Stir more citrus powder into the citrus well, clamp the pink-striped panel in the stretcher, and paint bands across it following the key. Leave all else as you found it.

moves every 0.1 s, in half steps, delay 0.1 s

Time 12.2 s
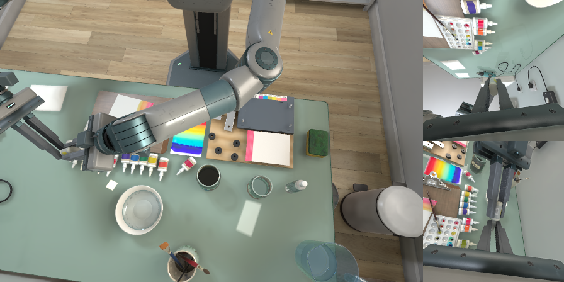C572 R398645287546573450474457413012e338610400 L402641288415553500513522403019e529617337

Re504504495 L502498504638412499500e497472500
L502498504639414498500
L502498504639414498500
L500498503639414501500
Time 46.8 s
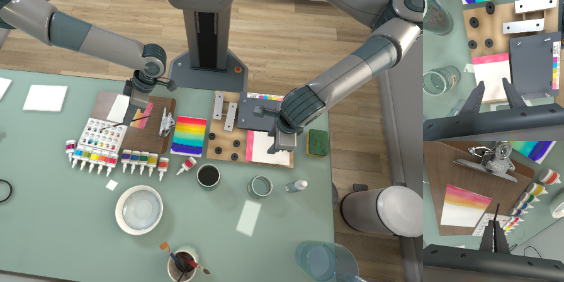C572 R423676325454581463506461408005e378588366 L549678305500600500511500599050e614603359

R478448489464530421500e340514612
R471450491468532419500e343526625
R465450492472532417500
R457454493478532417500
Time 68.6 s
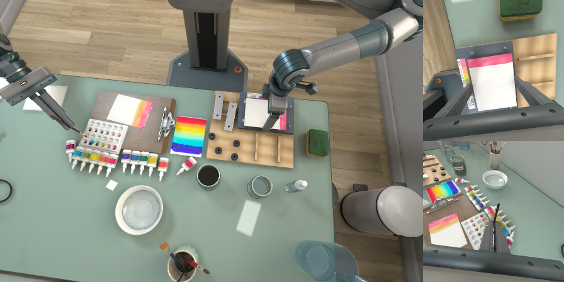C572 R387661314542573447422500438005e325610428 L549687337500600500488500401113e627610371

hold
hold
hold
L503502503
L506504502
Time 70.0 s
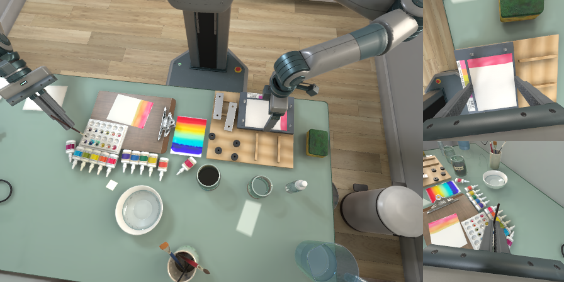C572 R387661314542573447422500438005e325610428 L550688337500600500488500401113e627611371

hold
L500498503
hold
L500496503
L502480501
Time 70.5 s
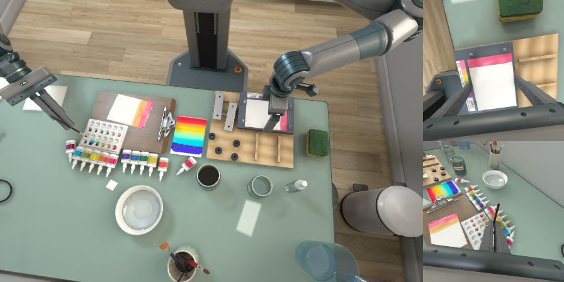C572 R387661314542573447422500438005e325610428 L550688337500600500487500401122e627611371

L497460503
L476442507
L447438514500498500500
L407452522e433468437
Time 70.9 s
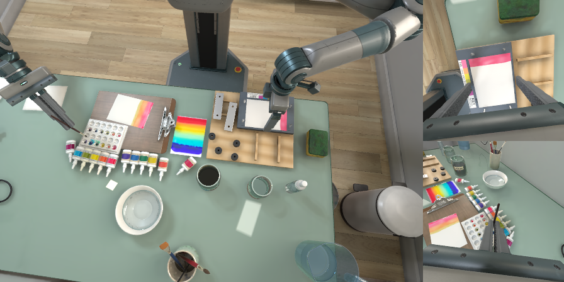C572 R387661314542573446422500438005e325610428 L548682337500600500487500401122e625608370

L375472526e408472417
L352490531500498500500
L346498533500498500500
L347502535
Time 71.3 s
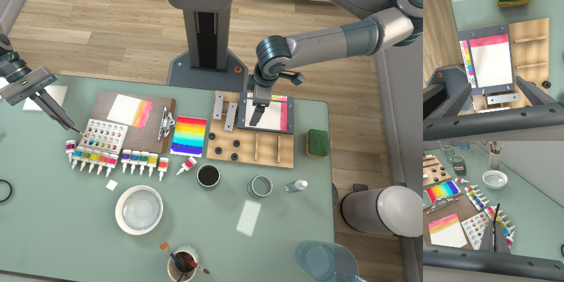C572 R387661314542573447422500438005e325609428 L533678340500600500488500401122e615605360

L360502532500498500500e367492422
L385502527
L413500521
L447498514
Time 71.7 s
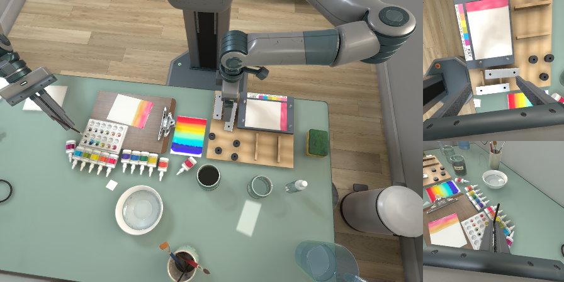C572 R387661314542573447422500438005e325609428 L509678344501600500490500401122e592603346

hold
hold
hold
L500500503
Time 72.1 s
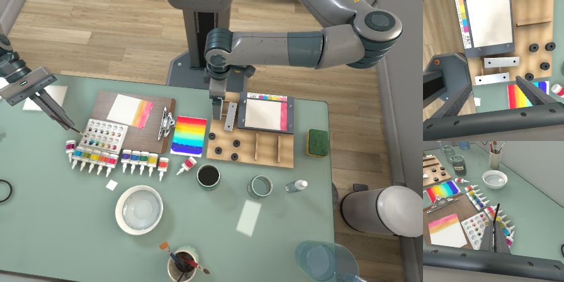C572 R387661314542573447422500438005e325609428 L505678345501600500490500401122e589603344

hold
L502502501499500502497
L505516504
L505532507499502502500
L505544507500504500500
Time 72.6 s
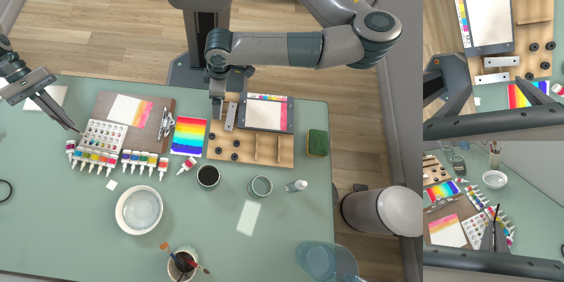C572 R387661314542573446422500438005e325609428 L504679346500600500490500401119e589604344

L503548505
L503546503
L503540503
L503526503
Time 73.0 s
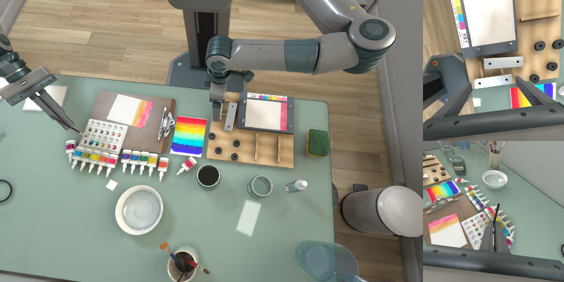C572 R387661314542573447422500438005e325609428 L505686346500600500488500401119e589608344

hold
hold
L502502501500500500489
hold
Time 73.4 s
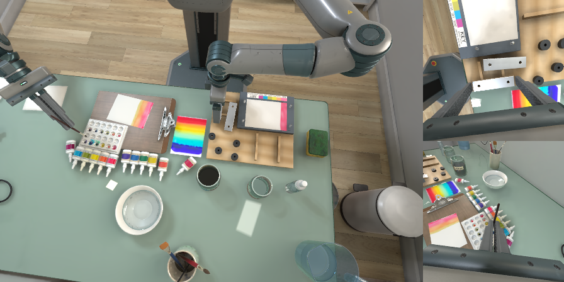C572 R387661314542573447422500438005e325609428 L505689346500600500488500401119e589610344

hold
hold
L502496501
L502476501500500500495
L507454501
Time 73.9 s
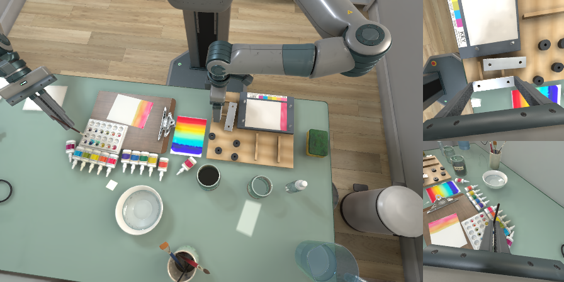C572 R387661314542573446422500438005e325609428 L505689346500600500488500401112e589610344

L535434495
L569430489e573456537
L615448480e611468560
L648470474
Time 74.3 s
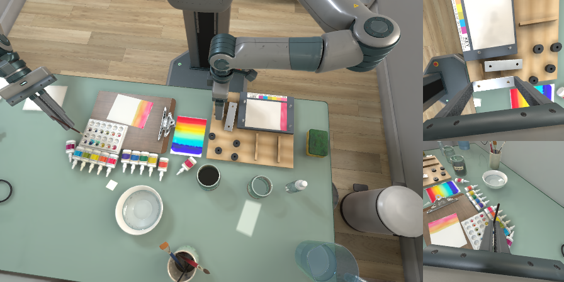C572 R387661314542573447422500438005e325609428 L508682346500600500488500401111e593606346

L669490471
L679498468500500500500
L682502468
L682502468e624514620
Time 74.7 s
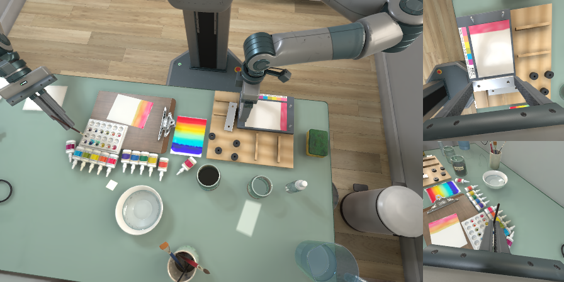C572 R387661314542573447422500438005e325609428 L534678341500600500488500401111e620606364

L679502468
L668502469
L637506475
L599508483
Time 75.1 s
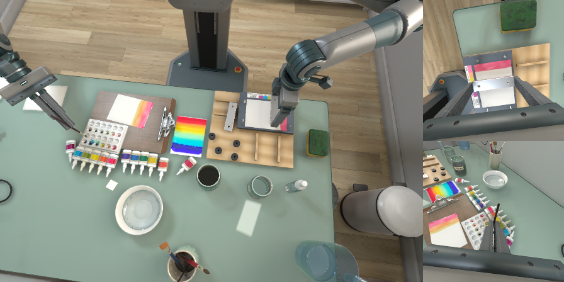C572 R387661314542573446422500438005e325609428 L561679336499600500488500401111e635608381

L559508491
L529504496
hold
hold
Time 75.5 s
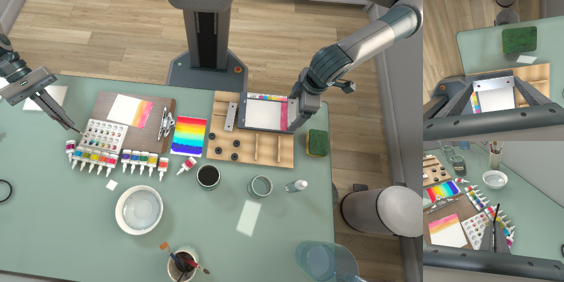C572 R387661314542573447422500438005e325609428 L571680334500600500488500401111e638609386

hold
hold
L500500503
L500502503
L499502504
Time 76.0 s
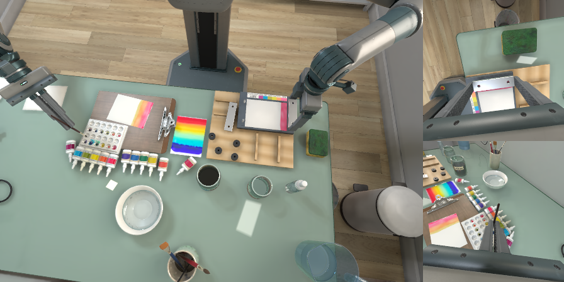C572 R387661314542573447422500438005e325609428 L571681334500600500488500401111e638609386

hold
L499502502
L499506502
L500510500
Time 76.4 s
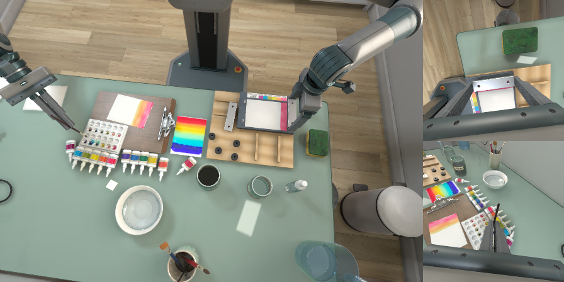C572 R387661314542573447422500438005e325609428 L571681334500600500488500401111e638610386

L502512501
L502512501
L500512503
L500512503
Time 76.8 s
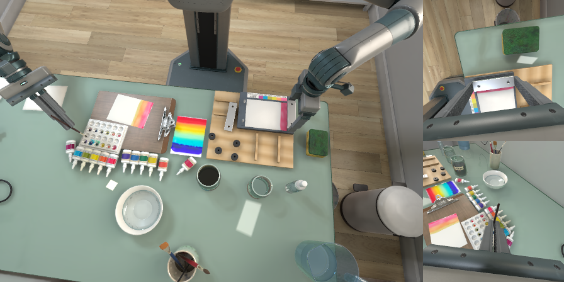C572 R387661314542573447422500438005e325609428 L571683334500600500488500401111e638610386

L500512503
L500514503
L500514503
L500514500
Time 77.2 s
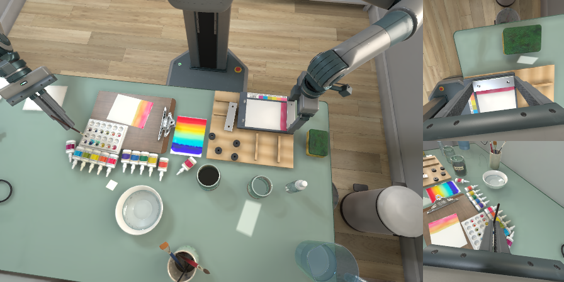C572 R387661314542573447422500438005e325609428 L571686334500600500488500401111e638611386

L500514500
L500510500
hold
L500498503
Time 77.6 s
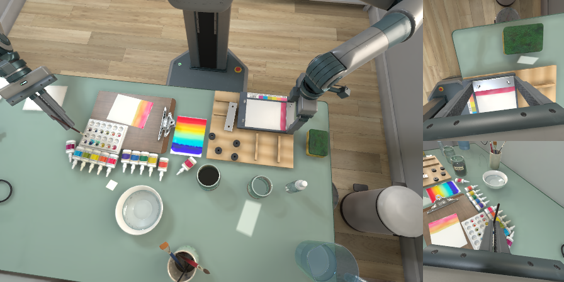C572 R387661314542573446422500438005e325609428 L571687334500600500488500401111e638612386

hold
hold
hold
hold
hold
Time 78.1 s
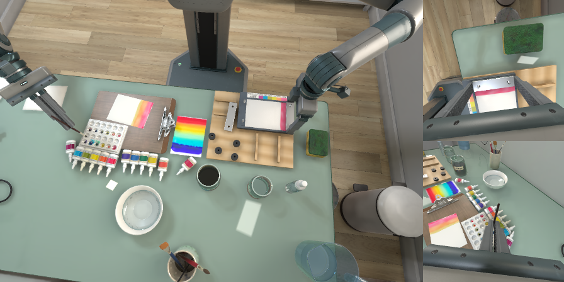C572 R387661314542573447422500438005e325609428 L571687334500600500488500401111e638612386

L500498500500500500510
L500498500500500500509
hold
hold
hold
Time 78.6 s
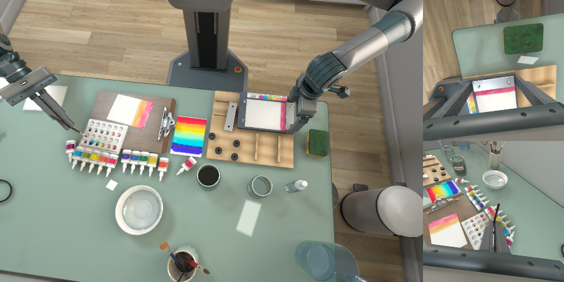C572 R387661314542573447422500438005e325609428 L571687334500600500488500401120e638612386

hold
L500488503
L500466503
L483448502
L446442502500502500500
L401452504500506500500
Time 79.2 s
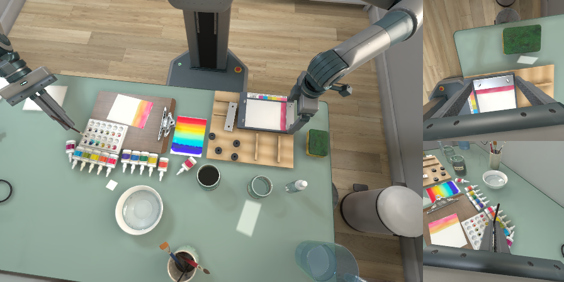C572 R387661314542573447422500438005e325609428 L570682334500600500488500401120e637610384

L360470504500508500500e419476397
L336484505500508500503e400478382
L324494506500508500500e378482374
L323498507500508500500e372488379
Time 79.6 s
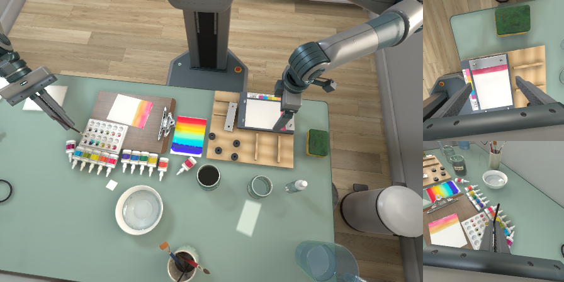C572 R387661314542573447422500438005e325609428 L550678334500600500484500401123e624607368

L327502505502508501500e363492387
L344500507500506503500e369494405
L374500505500506503500e395494429
L411500504e423498452
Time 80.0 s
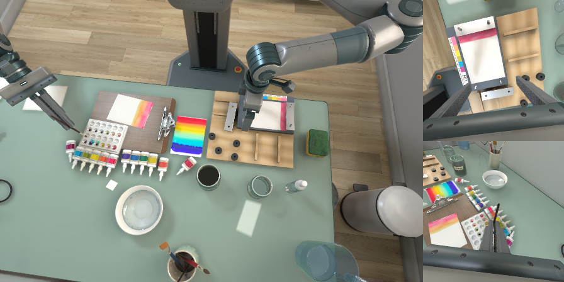C572 R387661314542573447422500438005e325609428 L527678334501600500481500402123e609605355

L451500503
hold
hold
hold
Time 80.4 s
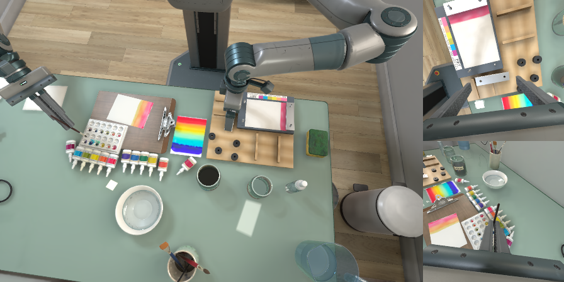C572 R387661314542573447422500438005e325609428 L516678335500600500479500402123e599605349

hold
L502516504511500499496
L505532507522500495500
L505548507525500495500
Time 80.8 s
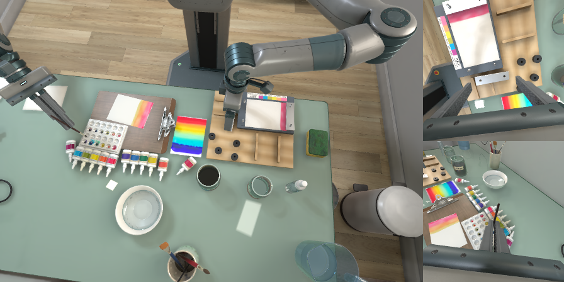C572 R387661314542573446422500438005e325609428 L516678335500600501479501402119e599605349

L506550505519500495500
L505548504
L503540505
L502528504
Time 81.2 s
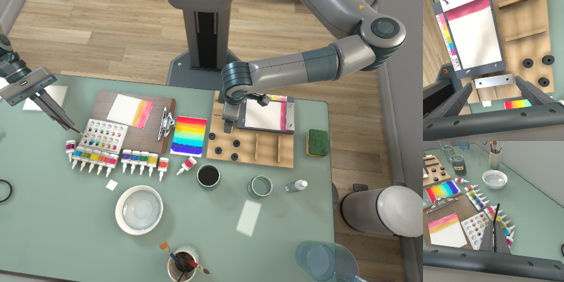C572 R387661314542573447422500438005e325609428 L516686335502599513479513403119e597611347

hold
L502506501500500500500
hold
hold
